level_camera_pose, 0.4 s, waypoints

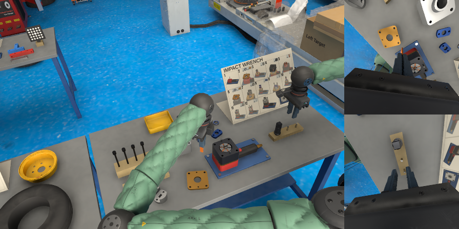R 480 902 951, 0 100 0, -35 0 94, 24. L 47 853 756, -1 100 -1, 44 1 90, 2. Camera 1035, -6 67 74, 100 9 0
R620725488500600500465500594024 L512713439499600499544501590002

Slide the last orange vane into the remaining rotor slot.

R620726488 L543712447500600500517500599000
